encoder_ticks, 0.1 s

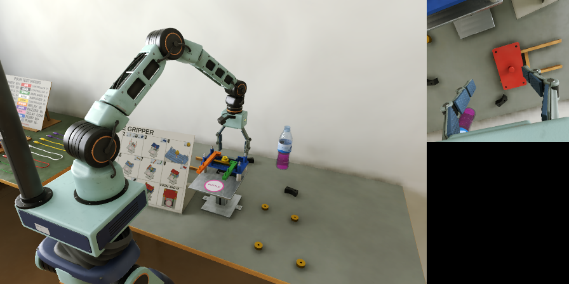R joints 12 48 -14 81 13 53 -26, 572 -205 137, -1 0 -100, 4 100 0, 110. Torso joints 373. Base. Camera -457 -562 743, 81 35 -46, 40 -92 0
2183,2593,1892,2973,2191,2650,1748,110,373,0,0,2048

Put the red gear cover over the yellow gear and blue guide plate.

2154,2644,1904,2961,2201,2605,1780,110,373,0,0,2048
